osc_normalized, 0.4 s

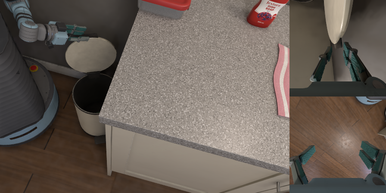R 521 -388 726, 0 0 -100, 0 100 0, 120. L 148 425 627, -2 88 -48, -99 4 11, 34. Camera 874 183 1432, -36 35 -87, 52 85 13

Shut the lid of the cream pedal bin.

[0.000, 0.000, 0.000, 0.000, 0.000, 0.000, -1.00, -0.007, -0.013, -0.027, -0.027, -0.003, -0.018, 0.44]
